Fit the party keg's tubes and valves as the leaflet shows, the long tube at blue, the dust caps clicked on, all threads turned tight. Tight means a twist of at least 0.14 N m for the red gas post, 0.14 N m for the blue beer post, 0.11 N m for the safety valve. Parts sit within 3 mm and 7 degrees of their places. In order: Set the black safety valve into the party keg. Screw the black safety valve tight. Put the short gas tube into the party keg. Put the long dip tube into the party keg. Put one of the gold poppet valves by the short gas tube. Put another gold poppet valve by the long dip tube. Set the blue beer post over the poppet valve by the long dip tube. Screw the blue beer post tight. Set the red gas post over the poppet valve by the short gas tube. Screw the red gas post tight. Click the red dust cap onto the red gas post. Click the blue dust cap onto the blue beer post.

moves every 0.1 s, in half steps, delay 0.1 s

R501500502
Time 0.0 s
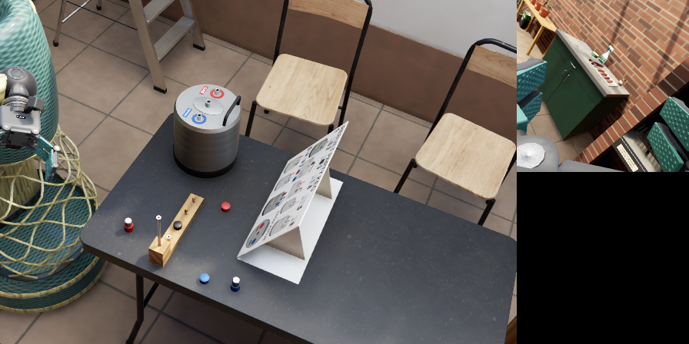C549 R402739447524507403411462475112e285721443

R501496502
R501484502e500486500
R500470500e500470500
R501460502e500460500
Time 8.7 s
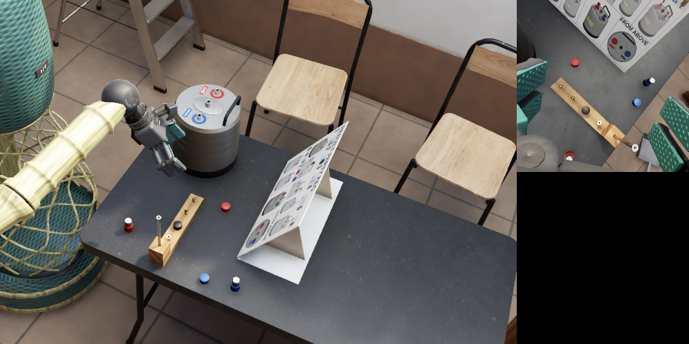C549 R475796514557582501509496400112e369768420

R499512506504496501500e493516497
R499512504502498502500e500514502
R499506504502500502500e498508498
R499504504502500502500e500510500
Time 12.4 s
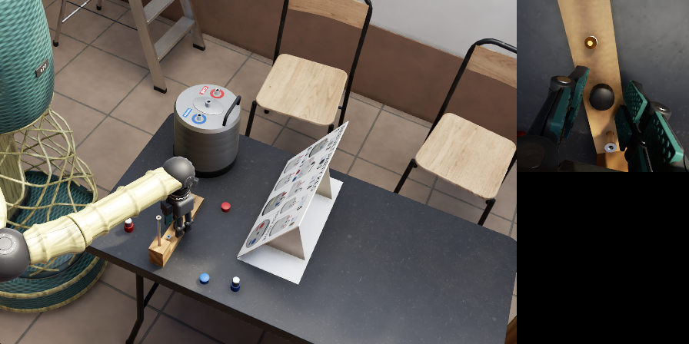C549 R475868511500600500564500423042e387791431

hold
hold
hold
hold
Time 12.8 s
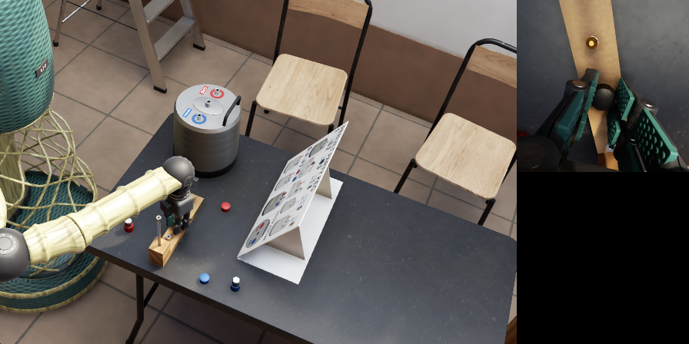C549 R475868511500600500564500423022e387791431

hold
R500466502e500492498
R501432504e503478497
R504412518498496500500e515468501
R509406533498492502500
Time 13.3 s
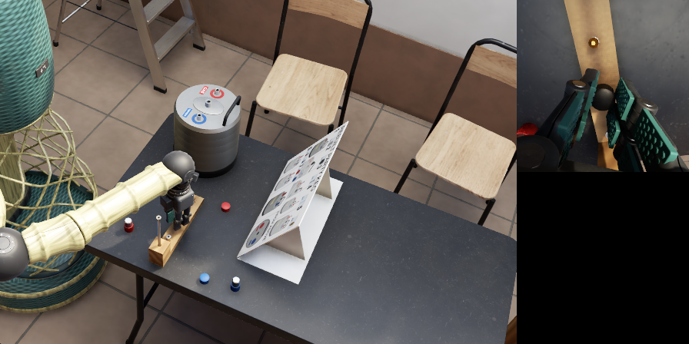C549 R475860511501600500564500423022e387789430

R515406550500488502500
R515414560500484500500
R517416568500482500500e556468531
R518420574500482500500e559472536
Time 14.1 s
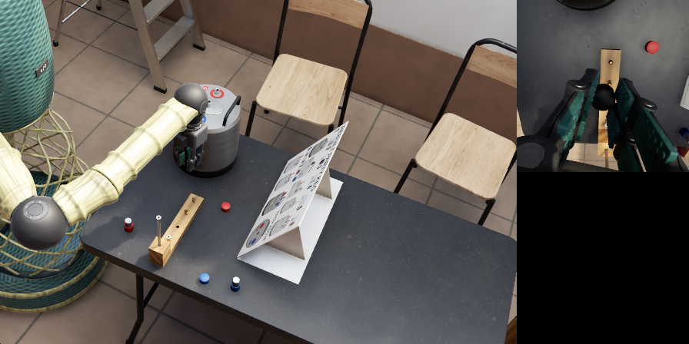C549 R482823538500600500580500440022e409774443

R521442587500482498500e564470560
R522444589500482498500e563468564
R522450591500484500500e562474568
R525452593502486500500
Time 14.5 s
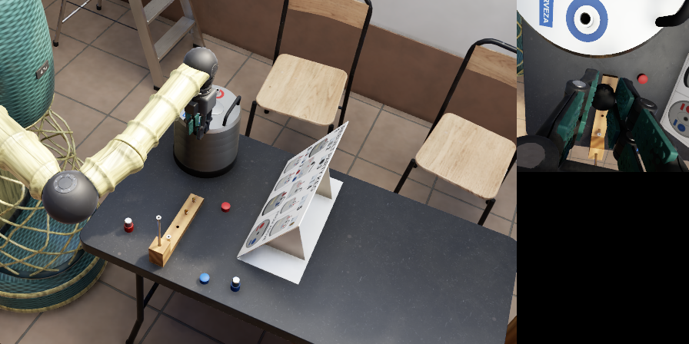C549 R487810557500600500588500452022e424767456

R524462597502488500500
R523468595500492500500e554484578
R521482584
R514496564
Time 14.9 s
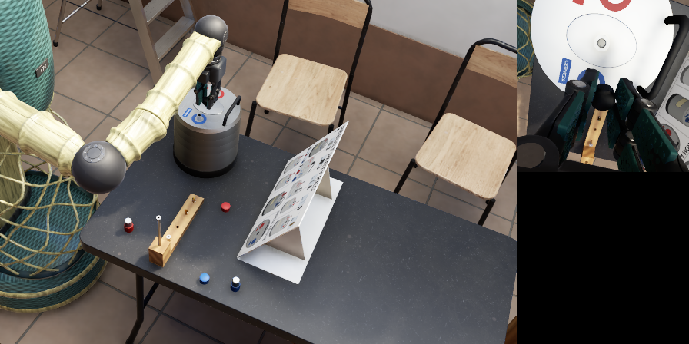C549 R492801578499600500591500460022e436761474

R507500533
hold
R500500498
hold
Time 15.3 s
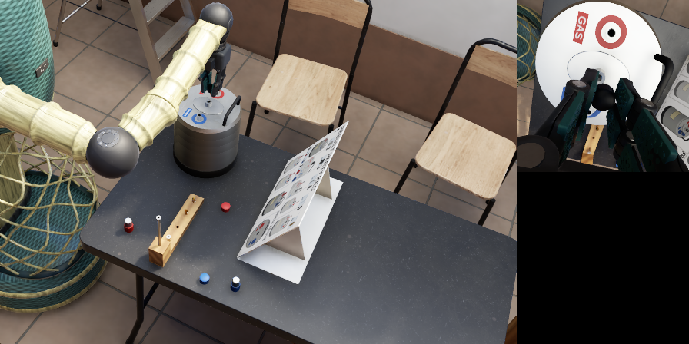C549 R494801587500600500592500460022e441760481

R498504502
R495516505
R491532506
R495536505
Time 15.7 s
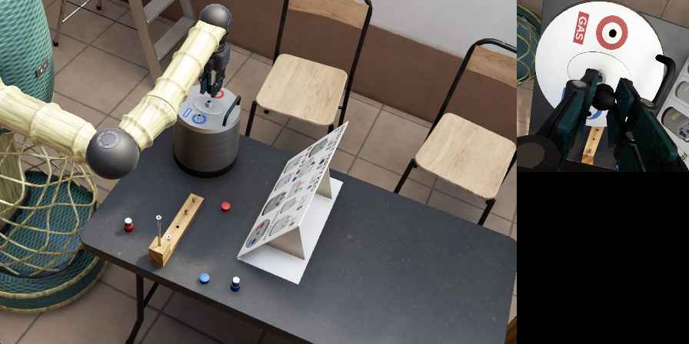C549 R493802588500600500592500460022e441761481

R498532502
R498520500e500518498
hold
hold
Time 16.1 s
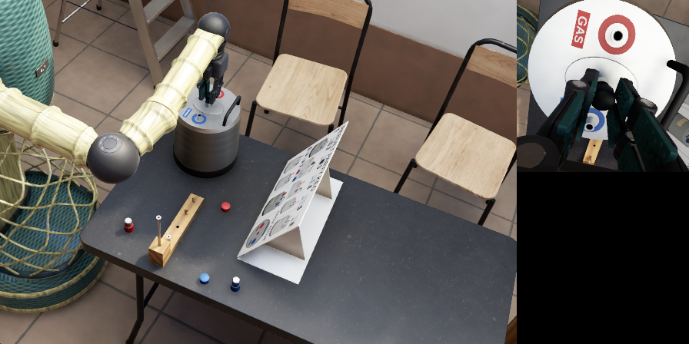C549 R493809588500600500592500460022e441765481

hold
hold
R498502500
R498506500
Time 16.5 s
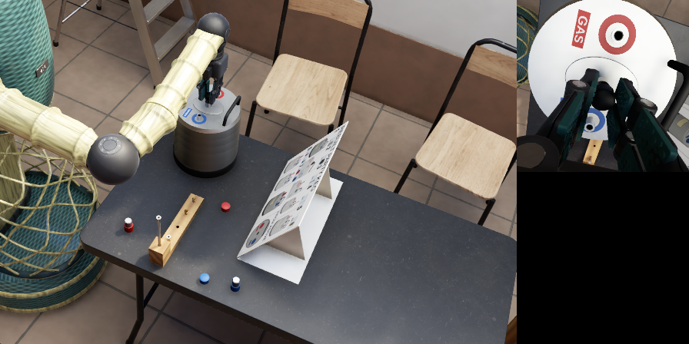C549 R493809588500600500592500460022e441765481

R500506502
R500506502
R500506500
R500506500
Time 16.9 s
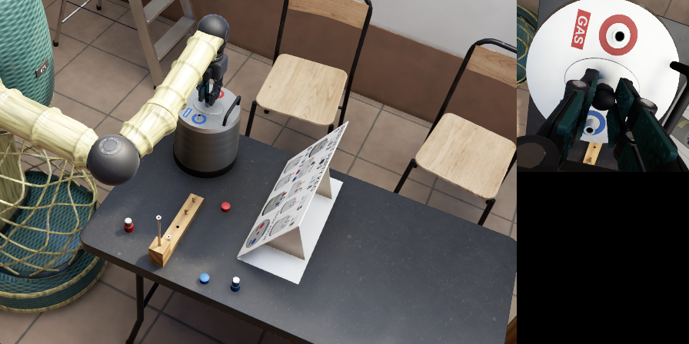C549 R492811588500600500592500460022e441766481

R500504500
R500504500
R500504500500500498500
R500504500
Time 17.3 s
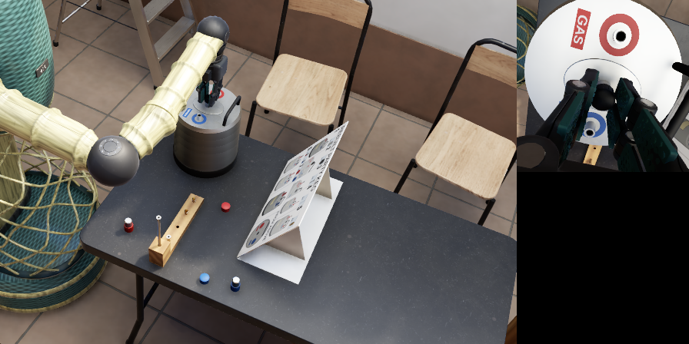C549 R492812588500600500592500460022e441766481

R500506500
R500508500
R500500500
hold
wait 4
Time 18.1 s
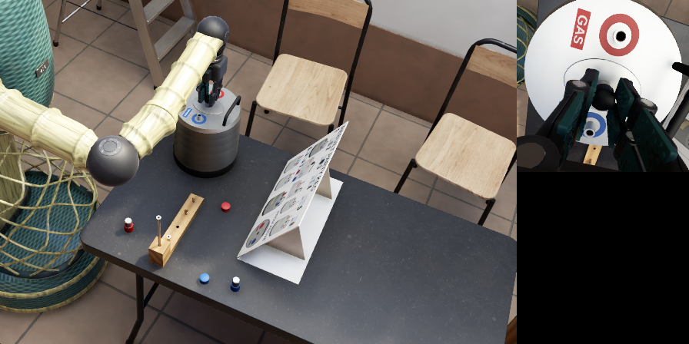C549 R492812588500600500592500460022e441766481

R500500500500530500500
R500500500500560498500
R500502500498578498500e500500500
R500502500498590500500
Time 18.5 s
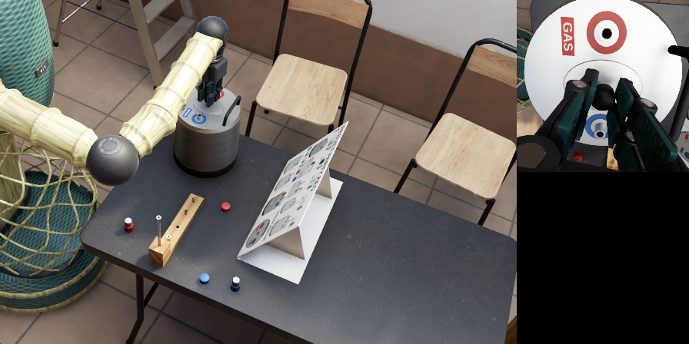C549 R492812588500600500575500434022e441766480

R500502500500596500500e500500500
R500502500500598498500
R500502500498596500500
R500502500498596500500
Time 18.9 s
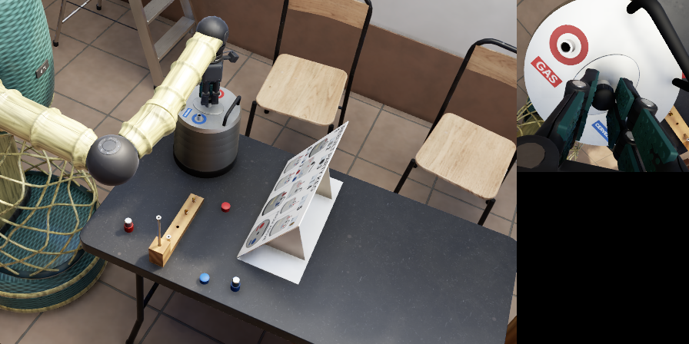C549 R492812588500600500512500401022e441765480

R500502500500596500500e502510500
R500502500500596500500
R500502500498596500500
R500502500498598500500
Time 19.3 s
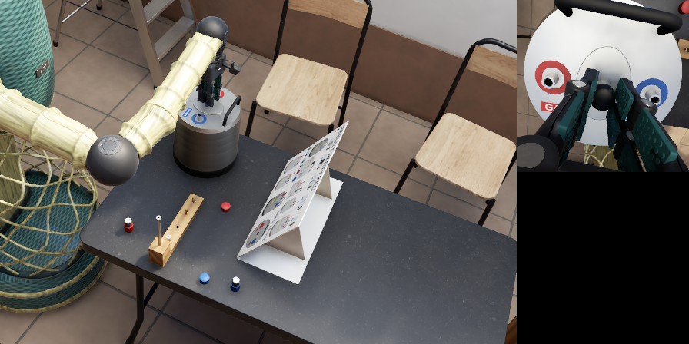C549 R492812588500600500442500418022e440765480

R500502500500598500500
R502502500500596500500
R502502500498584500500e503518503
R500502500498568500500
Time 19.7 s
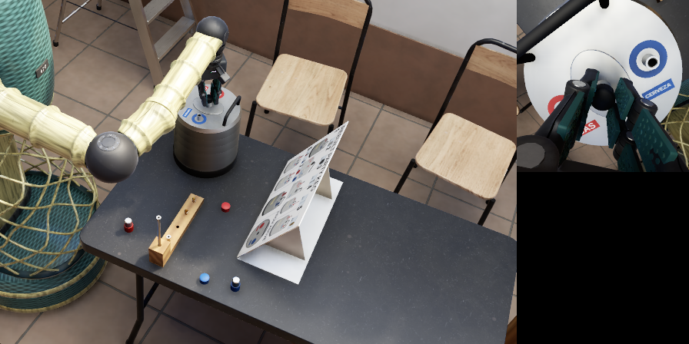C549 R492812588501600500402501478022e440763480

R500502500500540500500
hold
hold
R502502500500500502510
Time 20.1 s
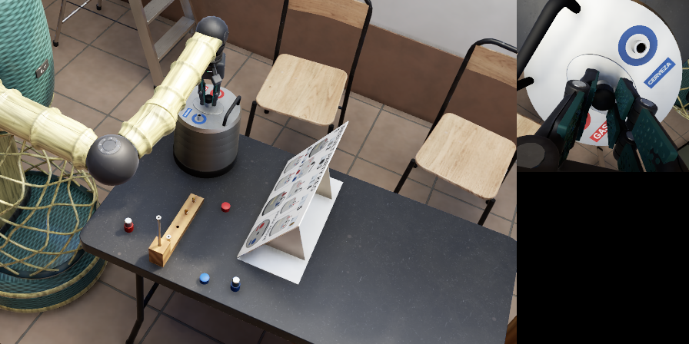C549 R492812588501600500400501503022e440765480

hold
hold
hold
R498498500500494500500
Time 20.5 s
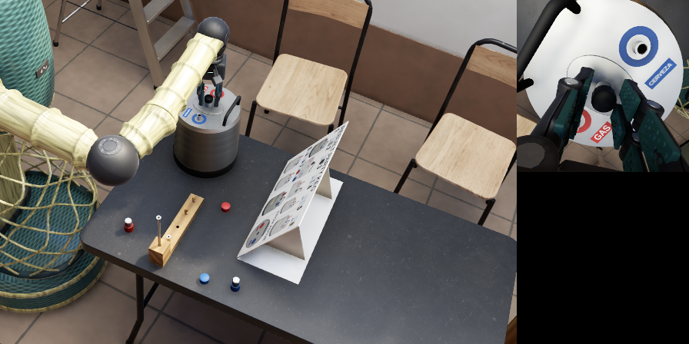C549 R493812588500600500400500503032e441766480

R498500500500468500500
R500500500500438500500e502502500
R500500502500416500500
R500500502500406498500e502502500
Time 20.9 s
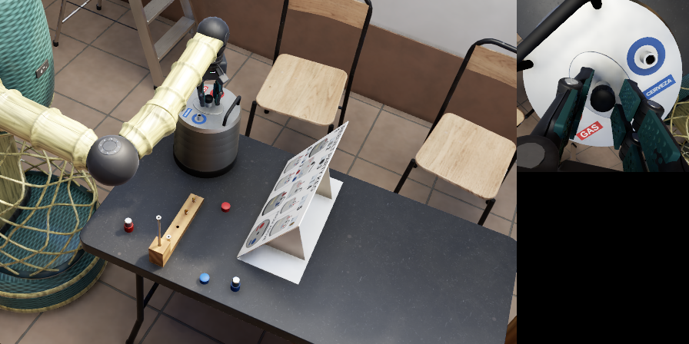C549 R492812588500600500405500470032e441766480

R500498500500402498500
R500500500500400500500
R500500500500400500500e502504500
R500500500500400500500
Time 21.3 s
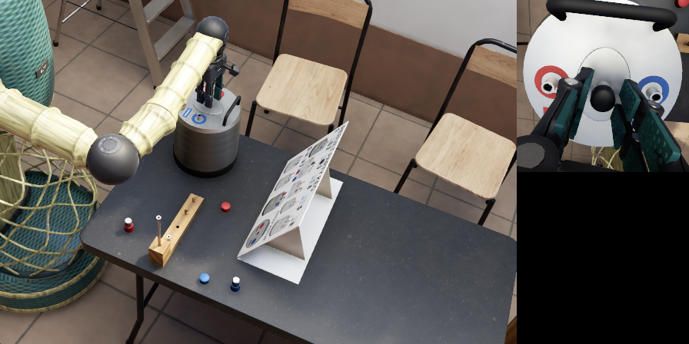C549 R493812588500600500452500412032e441765481

R500500500500400500500
R500498500500400500500
R498500500500400500500e502508500
R500500500500400500500
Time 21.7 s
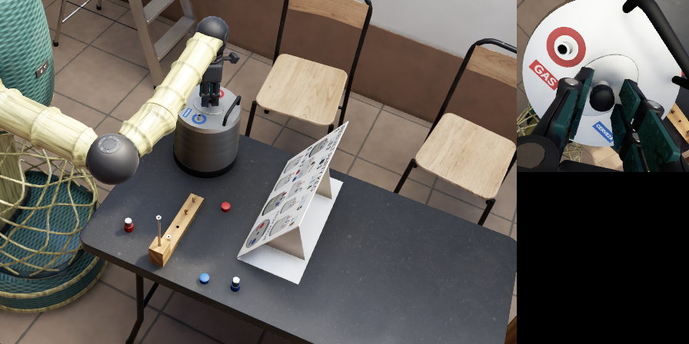C549 R492812588500600500527500404032e441765480

R500502500500400500500
R500498502500400500500
R498498502500400500500
R500500500500400500500
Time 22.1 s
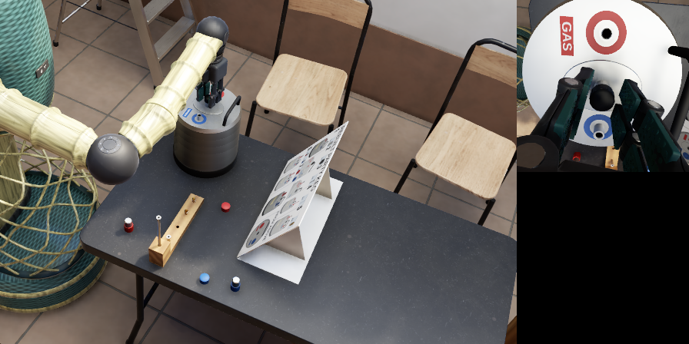C549 R492812588500600500586500449032e441765480

R500500500500400502500
R500500500500400502500
R500500502500400500500
R500500500500400500500
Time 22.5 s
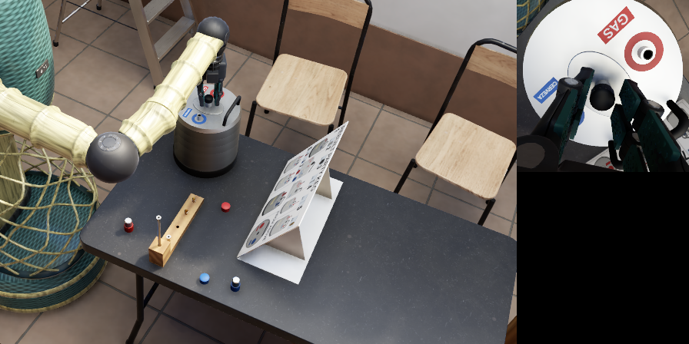C549 R493812588500600500597500524032e441763480

R498498500500400500500
R498498500500400500500
R500500500500400500500
R500500500500400500500
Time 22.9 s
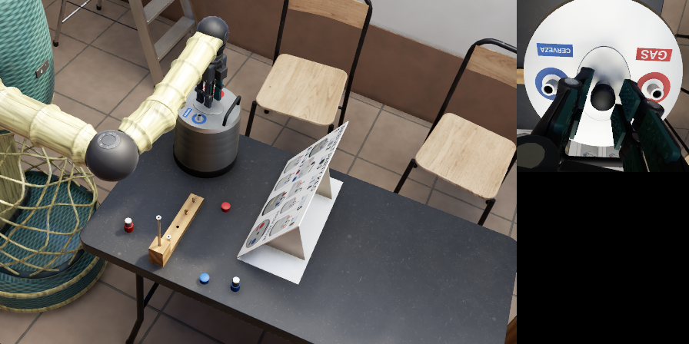C549 R492812588500600500553500585032e440762480

R500500500500400500500
R500500500500400500500
R500500502500402500500
R500500502500410500500
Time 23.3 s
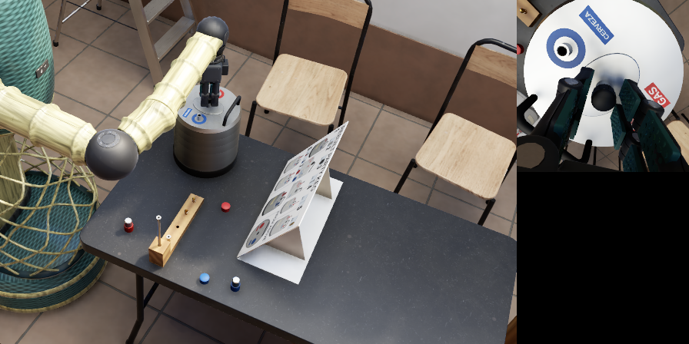C549 R492812588500600500478500598032e440761480

R500500500500424500500
R500498500500452500500
R500498500500482500500
hold
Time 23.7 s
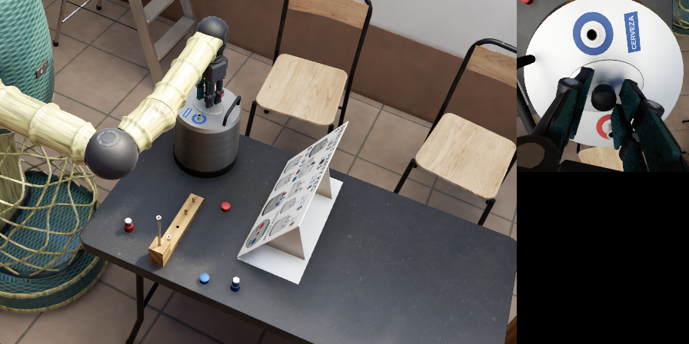C549 R492812588500600500436500577032e440760480

R500500500500500500468
hold
hold
hold
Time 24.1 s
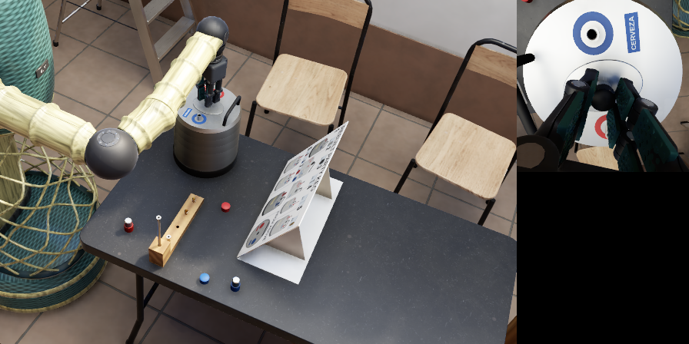C549 R492812588500600500436500577022e440760480

R500500500500502500500
R500500500500526500500
R500500500500556500500
R500500500500580500500e504554501
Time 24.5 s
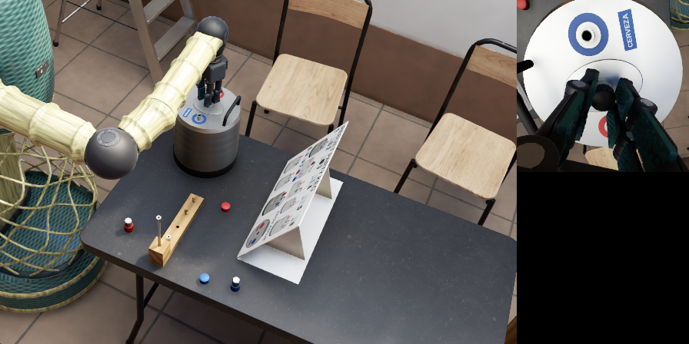C549 R492812588500600500448500585021e440760480

R500500500500592500500
R500500500500600500500e500522500
R500500500500602500500
R500500500500600500500
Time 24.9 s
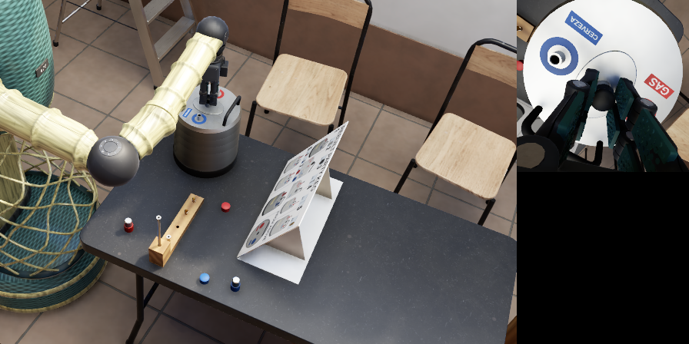C549 R492812588500600500516500599021e441766481

R500500500500600500500e500498500
R500500500500600500500
R500500500500600500500e500502500
R500500500500600500500
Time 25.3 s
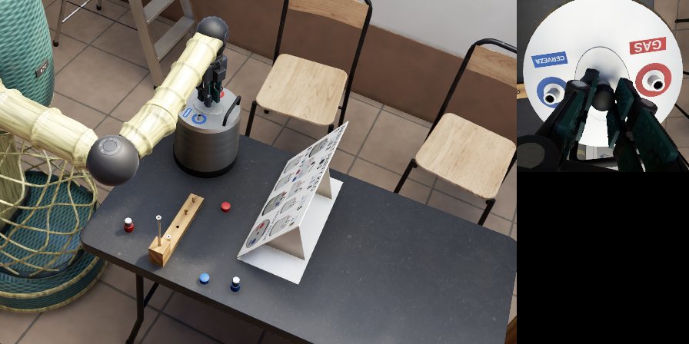C549 R492812588500600500580500559021e441766480

R500500500500600500500
R500500500500600500500
R500500500500600500500
R500500500500600500500
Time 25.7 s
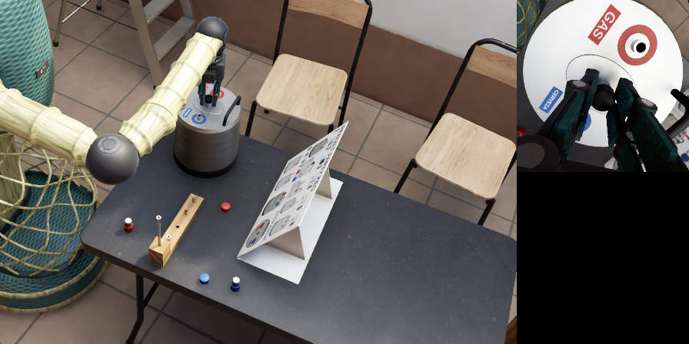C549 R492812588500600500599500487021e440765480

R500500500500600500500
R500500500500598500500
R500500500500600500500
R500500500500600500500
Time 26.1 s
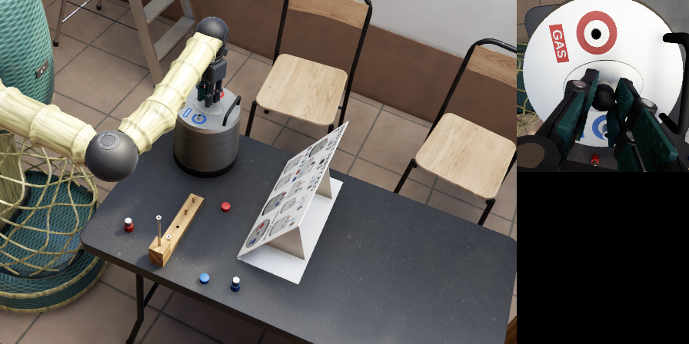C549 R492812588500600500562500421021e440762480

R500500500500600500500e505544503
R502500500500600500500
R502500500500600500500e503514503
R500500500500600500500
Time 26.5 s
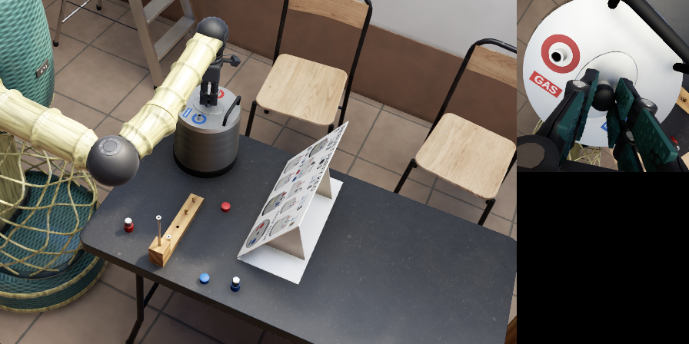C549 R492812588500600500490500401021e441766480

R500500500500602500500
R500500500500602500500
R500500500500602500500
R502500500500600500500
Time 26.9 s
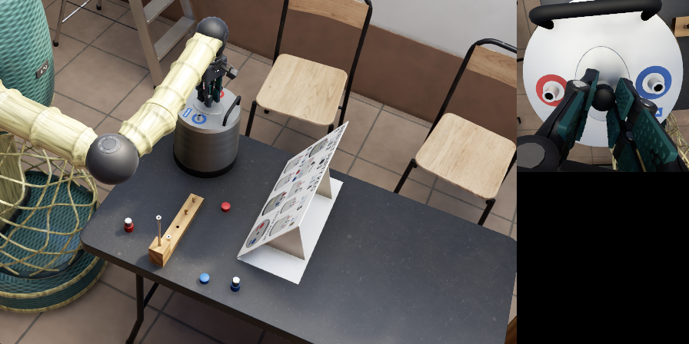C549 R492812588500600500422500437021e440764480

R502500500500592500500
R500500500500580500500
R500500500500556500500
R500500500500524500500
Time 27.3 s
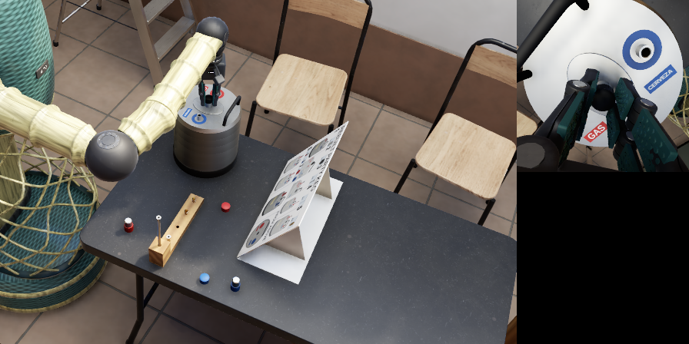C549 R492812588500600500400500497021e440762480

hold
hold
R500500500500498500511
hold
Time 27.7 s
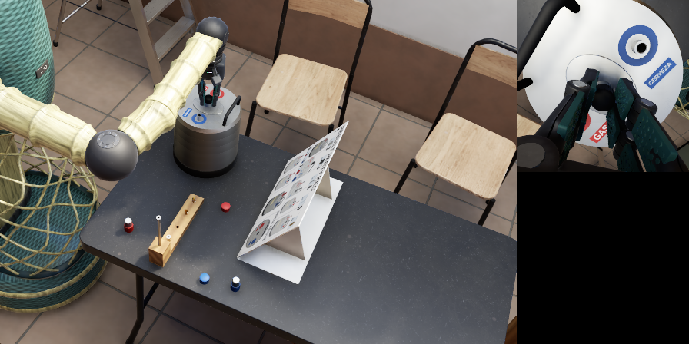C549 R492812588500600500400500503021e440761480

hold
hold
R500500502500494500500
R500500500500466500500e505540503
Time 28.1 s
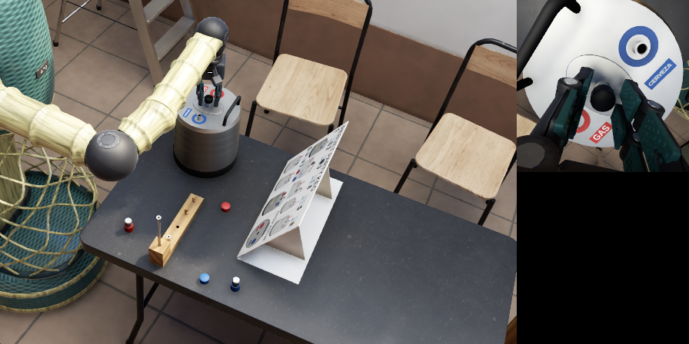C549 R492813588500600500400500501033e440761480

R500500500500436500500
R500502500500416500500e500512500
R500500500500404500500
R498500502500402500500e500502500
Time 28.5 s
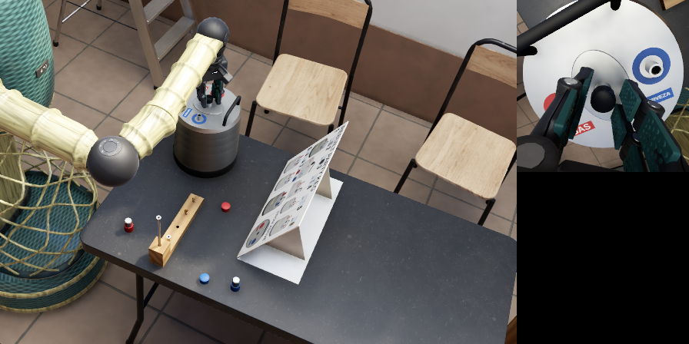C549 R492813588500600500413500451033e441766480

R500498500500400500500
R500500500500400500500
R500498500500402500500
R498500500500400500500
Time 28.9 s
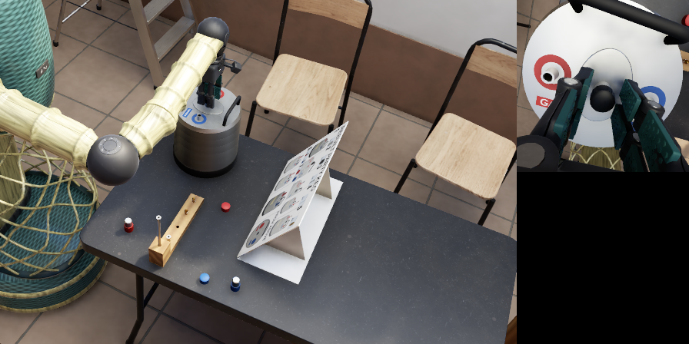C549 R492813588500600500471500404033e441765480

R500500500500400500500
R500500500500400500500
R500498502502400500500
R500500502502400500500
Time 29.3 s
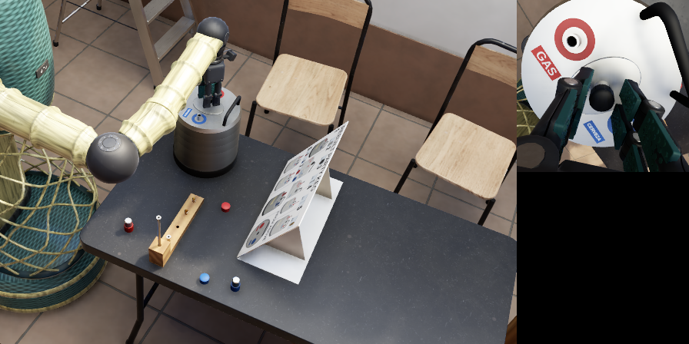C549 R492813588500600500546500411033e441763480

R500500500500400500500
R500500500500400500500
R498498500500400500500
R498500500500400500500
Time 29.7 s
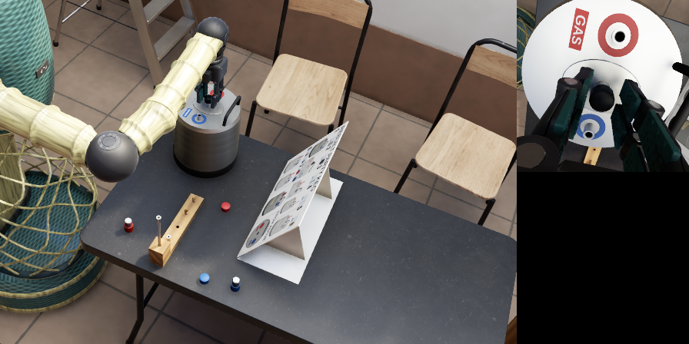C549 R493813588500600500595500468033e440762480

R500500500500398500500
R500500500500400500500
R500500500500400500500
R500500500500400500500
